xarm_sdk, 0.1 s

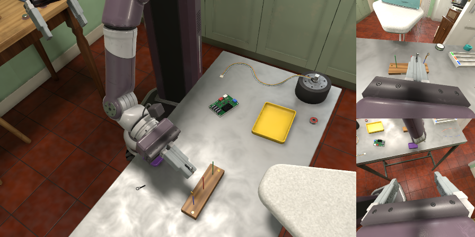R 374 -38 252, 33 57 -75, 94 -29 18, 94. L 565 370 84, 32 88 -35, 94 -34 -2, 3. Camera 860 522 673, -56 -30 -77, -39 92 -8
right.set_servo_cartesian([373.6, -38.2, 251.8, 166.3, -39.4, 81.4])
right.set_gripper_position(850)
left.set_servo_cartesian([565.3, 370.1, 83.9, -177.4, -69.7, 67.6])
left.set_gripper_position(29)

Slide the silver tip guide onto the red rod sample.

right.set_servo_cartesian([373.7, -37.8, 251.7, 166.2, -39.4, 81.5])
left.set_servo_cartesian([562.5, 385.6, 81.0, -177.7, -69.0, 67.8])
left.set_gripper_position(52)
